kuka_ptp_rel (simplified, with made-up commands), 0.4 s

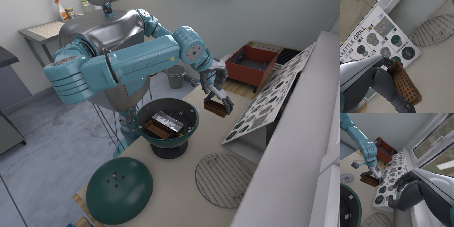R joints 113 43 -96 88 112 -54 -15, 560 -140 1142, 6 8 -99, 54 84 10, 33, tips 15 23 124, 23 71 125, 7 71 125. L joints 59 19 -63 88 29 -73 45, 567 49 894, 0 0 -100, -97 26 0, 96, tips 15 21 118, 21 -114 119, 4 -113 122. Torso joints 325. Base. Camera 642 -647 1492, -32 65 -68, 92 40 -5

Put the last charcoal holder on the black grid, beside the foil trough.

R: GRIP(32.8)
L: PTP_REL {A1 4.38, A2 -4.00, A3 1.23, A4 11.89, A5 1.23, A6 -15.92, A7 6.28}
